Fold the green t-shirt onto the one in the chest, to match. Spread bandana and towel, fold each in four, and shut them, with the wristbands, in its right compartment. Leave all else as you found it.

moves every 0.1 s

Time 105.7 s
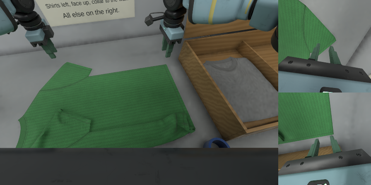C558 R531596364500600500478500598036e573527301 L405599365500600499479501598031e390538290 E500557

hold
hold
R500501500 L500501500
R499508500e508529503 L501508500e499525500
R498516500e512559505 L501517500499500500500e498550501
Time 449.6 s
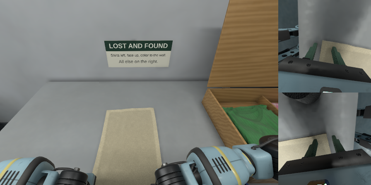C540 R520651279500600508500508400048e596587285 L458650275500600508500492600049e381584271 E500540

R500502501 L500503501501500500500
R500502503501500500487 L500502506502499500492
R500502507502500501500 L500502507503499500500
R500501507503500501490e500497502 L500502507503500500490
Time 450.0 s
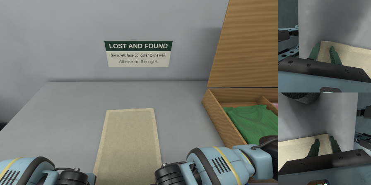C540 R520651279500600508500508400036e596587285 L458650276500600508500492600035e381584272 E500540

R500501508504500500490 L500502508503500500490
R500501506503500500494 L500502507503500500494
R500502506503501500500 L500502507504499500500
R500502505502500500493 L500502506503499500493
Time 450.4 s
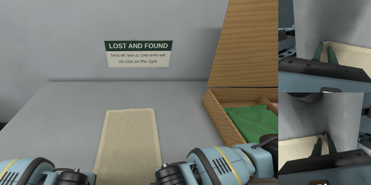C540 R520651281500599512500512401020e595586286 L458650277500599512500488599020e381584272 E500540

R500502506502500500500 L500503507
R500502506501500500495 L500503506501500501495
R500502506 L500503507
R500502505 L499503506
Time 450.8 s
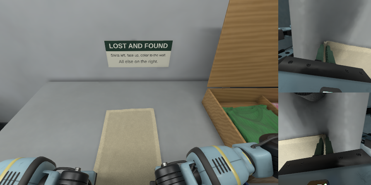C540 R520651283500599514500514401008e595586286 L458650279500599514500486599008e381584272 E500540

R500502504 L499503506
R501503504 L499503505
hold
hold
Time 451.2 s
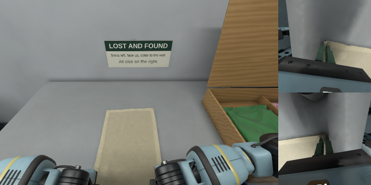C540 R520651284500599514500514401008e596586286 L458650280500599514500486599008e381583273 E500540

L499503503500500500500
hold
hold
hold
R500498504 L500499504
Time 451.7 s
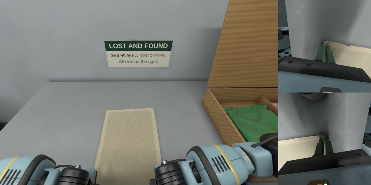C540 R520651284500599514500514401008e596586286 L458650281500599514500486599008e381583273 E500540

R500493507499500500500 L500494506499500500500
R500491508 L500492508
R500490508498500500495 L499491508499500500495
R500488511 L499488511
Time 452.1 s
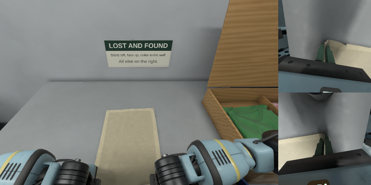C540 R520648287500599512500512401005e596583287 L458647283500599513500487599006e381581273 E500540

R500485515499500500500 L500485515499500500500
R500485516 L500485517498500500500
R500485517499500500500 L500484518
R500484517498500499500 L500484517499500500500
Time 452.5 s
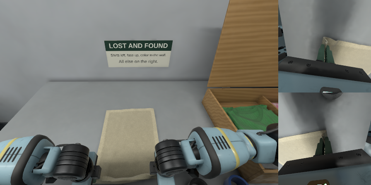C540 R520641294500599511500511401004e597578289 L457640290500599511500489599004e381576276 E500540

R499484516 L500484516499500500500
R499484516499500500500 L500484517499500500500
R500484517 L499484517498500500500
R500482521499500500500 L499481521e502485508
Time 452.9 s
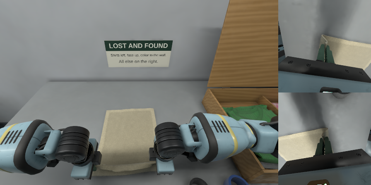C540 R520634301500600509500509400004e596574291 L457633298500600509500491600004e381572279 E500540

R500480523 L500480523499500500500
R499479524499500500500 L500479525
R499479525e496483506 L499479525499500500500
R499478525499500500500 L499478525
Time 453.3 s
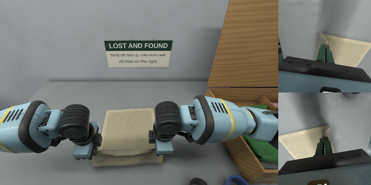C540 R520625312500600508500508400004e595567294 L457624309500600508500492600004e383566282 E500540

R500478525 L500478525499500500500
R500480524499500500500 L500479524
R500479525 L500478525
R499478525499500499500 L499479525499500500500
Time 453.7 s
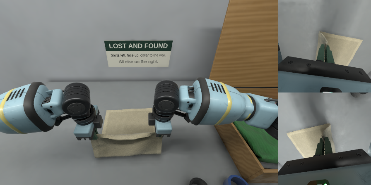C540 R520615323499600507500507400004e593562296 L457614320500600507500493600004e386561286 E500540

R499478524 L499479525
R499479525499500500500 L500478525
R500480523 L500480523
R501488514 L500488514
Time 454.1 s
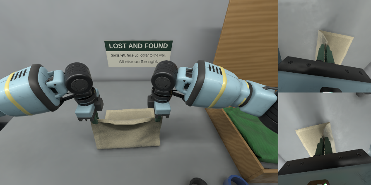C540 R520606334500600505500505400004e589556298 L457605330500600506500494600004e390557289 E500540

R500496505 L500496504499500500500
hold
hold
hold
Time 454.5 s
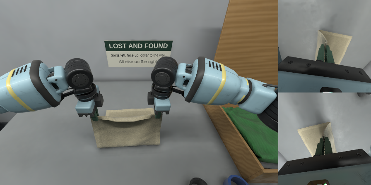C540 R520605335500600506500506400004e588556299 L457604332500600506500494600004e390556290 E500540

hold
hold
hold
hold
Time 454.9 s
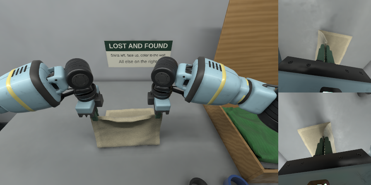C540 R520605335500600506500506400004e588556299 L457604332500600506500494600004e390556290 E500540

hold
hold
hold
R500497503 L500497504501500500500
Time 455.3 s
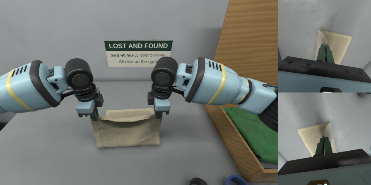C540 R520605335500600506500506400004e589556299 L457604332500600506500494600004e390556290 E500540

R500495507501500500500 L500495507
R500494509 L500494509501500500500
R500497509501500500500 L500497510
R499505514501500500500 L500506514501500500500
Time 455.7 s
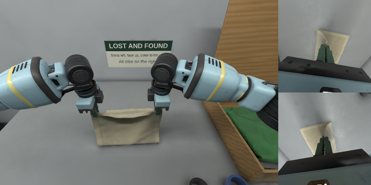C540 R520603338500600507500507400004e587555299 L457602335500600507500493600004e391555291 E500540

R499515519502500500500 L499515518502500500500
R500520521502500500500 L499520520e506505504
R500520521503500500500e493505502 L500520521502500500500
R500519521503500500500 L500519521502500500500
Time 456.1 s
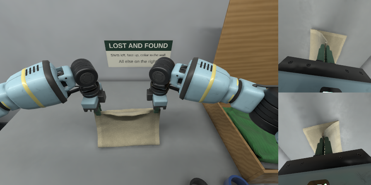C540 R520610347500599510500510401004e584557300 L457609343500600509500491600004e395557292 E500540

R499518520503500500500 L499519521502500500500
R499520520502500500500 L499521520502500500500
R500521521502500501500 L499520520502500500500
R500520520503500501500 L499519520502500500500
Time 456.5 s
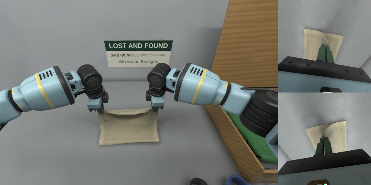C540 R520618355500599513500513401004e579561300 L457617351500599512500488599004e399561294 E500540

R500520519503500500500 L500520519503500500500
R499519518503500500500 L500520518503500500500
R499519518503500500500 L499520518503500500500
R499521518503500500500 L500521518503500500500
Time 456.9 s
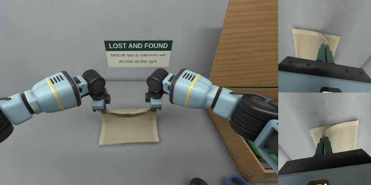C540 R520628364500599517500517401004e574565301 L457627361500599515500485599004e404565296 E500540

R500521519 L500520519503500500500
R500520519502500500500 L500520519503500500500
R499518517503500500500 L499519517
R499511510 L500511510
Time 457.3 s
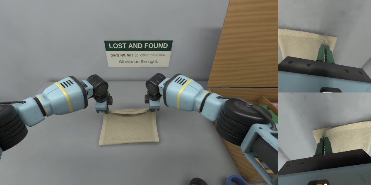C540 R520636372500598520500520402004e565569300 L457636369500598518500482598004e411569297 E500540

L500503503501500500500
R500500501
R500500500
hold
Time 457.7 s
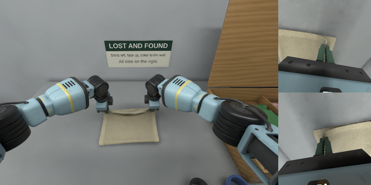C540 R520637373500598521500521402004e564569300 L457636370500598519500481598004e412570297 E500540

hold
hold
hold
R500505504502500500500 L501505504502500500500
R500511509503500500500 L501511508
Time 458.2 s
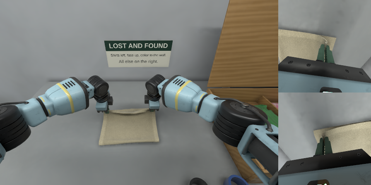C540 R520638374500598522500522402004e563569300 L457637370500598520500480598004e412570297 E500540

R500515510503500500500 L500514509502500500500
R500513510504500501500 L500513510503500500500
R500513510504500501500 L499514510503500501500
R500513509503500500500 L500513509503500501500
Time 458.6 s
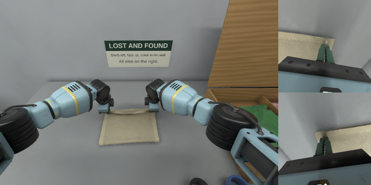C540 R520644378499597526500526403004e558572299 L457643374500597523500477597004e417573298 E500540

R500508506 L500508505502500500500
hold
hold
hold
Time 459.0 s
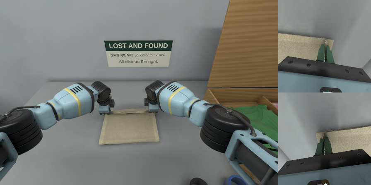C540 R521646379500596527500527404004e555573299 L457645376500597524500476597004e418574298 E500540

hold
hold
hold
R500500501501500500518 L500500501500500500518
R500501502 L500501503
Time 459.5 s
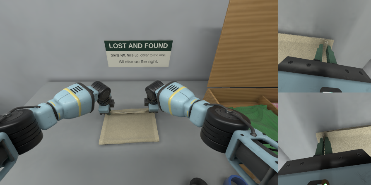C540 R521646380500596528500528404012e556573299 L457645376500597524500476597021e418574298 E500540

R500501503 L500501503
R499501504 L500500503501500500500
R499500508503501500500 L500500508503500500500
R499500513506501500500 L499500514505500500500
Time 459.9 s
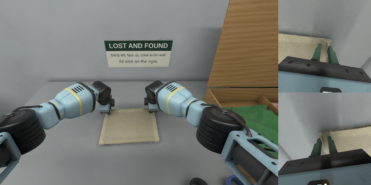C540 R521647382500595531500531405022e552573299 L457646379500596527500473596022e420574298 E500540

R500500516507500500500 L500500516505500500500
R500500517507500500500 L500500516505500500500
R499500515506500501500e464496493 L500500515505500500500
R499501509504500500500e470497493 L500500514505500500500
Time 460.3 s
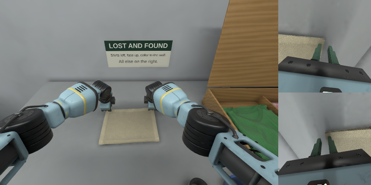C540 R520647388500592539500539408022e542573297 L457646385500594533500467594022e425575299 E500540

L499500510
L500500505502500500500
hold
hold
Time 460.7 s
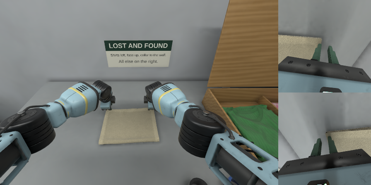C540 R520647389500592540500540408022e539572296 L457645388500593537500463593022e427575299 E500540

R500499500500500500522 L499500499500500500522
R499495499e523500506 L501496498499500500500
R500491494499500501500 L502492496
R502492490 L503490495499501501500
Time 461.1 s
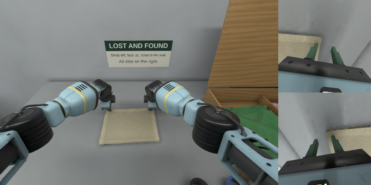C540 R520644388500592540499540408044e549572298 L457643387500593536500464593044e425574299 E500540

R501491491499501500500 L502492495e493492501
R499487490498501500500 L502488494498501500500e493491502
R499481487497501500500 L502483492497501500500e490491501
R500479484497501500500 L504481491497501500500e489491501
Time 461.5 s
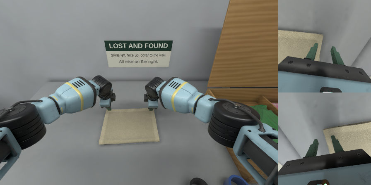C540 R520638383500593537498537407044e560569300 L459637383500594533502467594044e422570299 E500540

R501477484497501501500 L504479490498501501500
R500482481497505502533 L506483490497505501533
R497489476496511503500 L509491490496511502500
R495496472495514503500 L512497489495515503500
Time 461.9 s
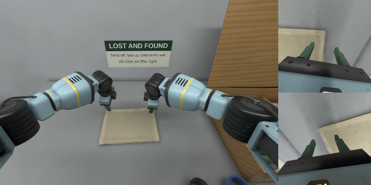C540 R519631375501594533489533406064e570566301 L461632380501596529511471595067e418567300 E500540

R495498472495515504500 L513497489495516503500
R495498472495516504500 L512497489495516503500
R496497471495516504500 L512497489496516503500
R495497471495516504500 L512497489496516503500
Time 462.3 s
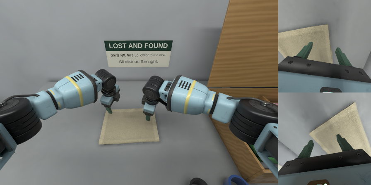C540 R517630361502597525462524411077e575567300 L467630374502598521538479590077e420566300 E500540

R495498472495516504500 L511498488495516504500
R495498472495516504500 L511498489495516504500
R495497472495516504500 L511497489495516503500
R495497472495516504500 L511497489496516503500
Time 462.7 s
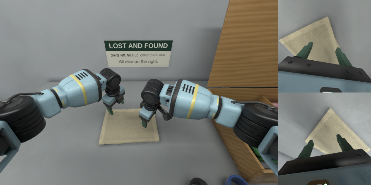C540 R514629348501598518440515421077e578569299 L472629369501599514560488579077e422565301 E500540

R494498471495515504500 L511497489496516503500
R491499472496516503500 L512499489496516503500e508495502
R487502475496517502500 L512502490496516502500
R483504476496517502500 L511504490497517501500
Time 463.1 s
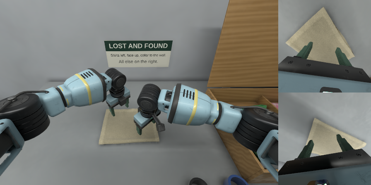C540 R510629338501599513424509436077e579572298 L476629365500600509576494565077e426564302 E500540

R481505476496517502500 L510506490497517500500
R481505476496517501500 L510504490497517500500
R481504476496518501500 L511504490497517501500
R481505476496518501500e486508499 L511505490497518501500
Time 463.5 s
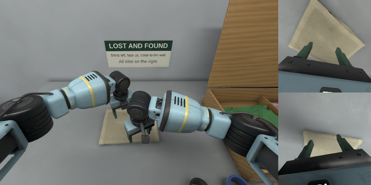C540 R500631326501600506408503461077e573577297 L481631360501600504592498539077e428565302 E500540

R481504476496517501500 L511505491497518501500
R482505476496517501500 L511504491498517501500
R481504476497517502500 L511504490498517501500
R485503481497514501500 L508504492498513500500
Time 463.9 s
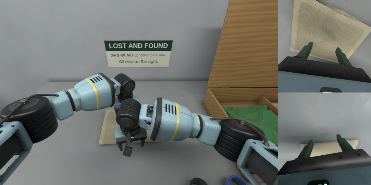C540 R492633316500600501401500485077e567581296 L486633355500600500599500514077e431566302 E500540

R493502491 L504502497499506500500
hold
L500500500
hold
hold
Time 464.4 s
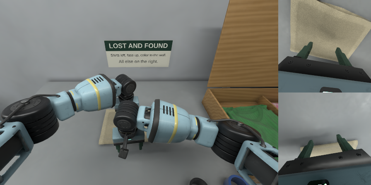C540 R491633315500600500401500489077e565583295 L487633355500600500599500511077e431567302 E500540

B503502498
B512509491
B524517482
R498501503500500500500 B534523476
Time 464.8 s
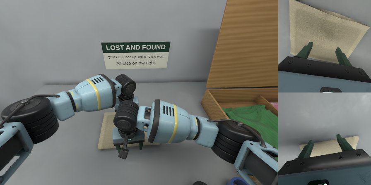C540 R491633315500600500401500488077e565583295 L486633355500600500599500512077e431567300 E500540

B539526473
B537525474
B529520479
B518512487
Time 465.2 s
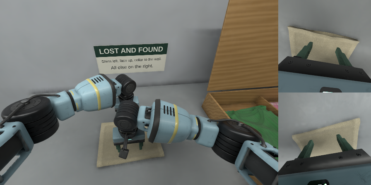C541 R492633314500600500401500488077e566582294 L487634355500600500599500512077e432566299 E500540

hold
hold
hold
R500500500
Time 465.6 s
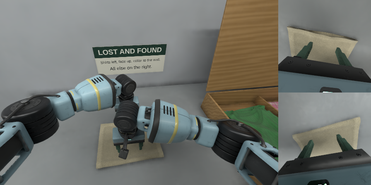C540 R491633315500600500401500488077e565583296 L486633355500600500599500512077e431567302 E500540

hold
hold
hold
hold
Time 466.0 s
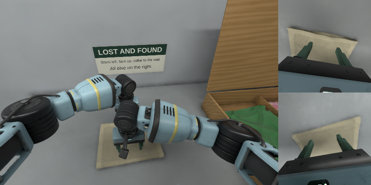C540 R491633315500600500401500488077e565583295 L486633355500600500599500512077e431567302 E500540

R500509500 L499509500
R500519501 L499518501
R499523502 L499522501
R499522502 L499519501
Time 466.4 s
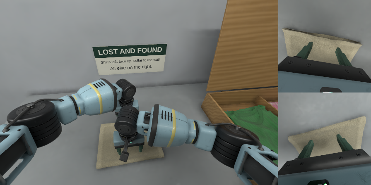C540 R491641315500600500401500488077e565585294 L486640355500600500599500512077e433570301 E500540

R500522501 L499520500
R500521501 L499519501
R500514501500501501500 L499514501
R500508500 L499508501
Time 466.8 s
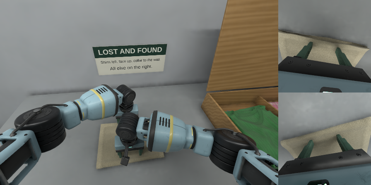C540 R491648315500600500401500489077e564589292 L486647356500600500599500512077e435574300 E500540

R500505501 L500505500
R500505500 L500505499
R500503500
L500502500
hold
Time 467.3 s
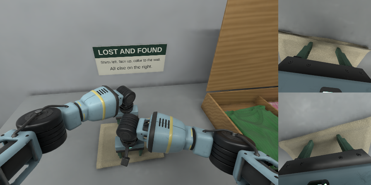C540 R491650316500600500401500489077e564590292 L486649356500600500599500512077e436574300 E500540

hold
R500502500
hold
R500502500
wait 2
R500502500500500500490 L500502499500501500490
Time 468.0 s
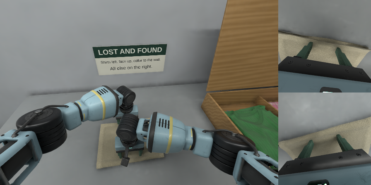C540 R491650316500600500401500489077e564590292 L486649356500600500599500512077e436574300 E500540

R500502500500500500490 L500502499500501500490
L500502500500500500490
hold
R500501500500500500493 L500502500499500500493
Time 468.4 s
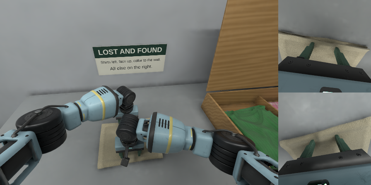C540 R491650316500600500401500489067e564590292 L486649356500600501599500511067e435575300 E500540

hold
hold
hold
R500502500500500500492 L499502500500500500492
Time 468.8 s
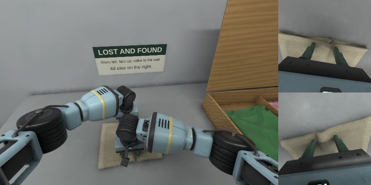C540 R491650316500600501401500489061e564590292 L486649356500600500599500511061e436574300 E500540

hold
hold
hold
R500501500499500500492 L500502500500500500492
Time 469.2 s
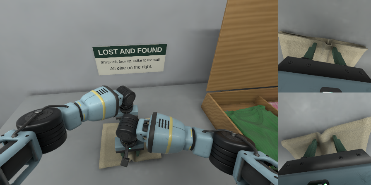C540 R491650316500600501401500489053e564590292 L486649356500600500599500511053e436575300 E500540

hold
hold
hold
R500502501500500500492 L499502500500500500492
hold
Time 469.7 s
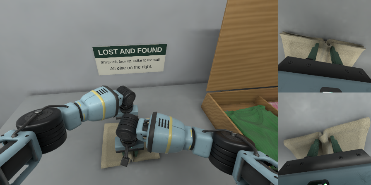C540 R491650316500600500401500489037e564590292 L486649356500600500599500511037e435575300 E500540

hold
hold
R500501500500500500493 L500502500499500501492
hold
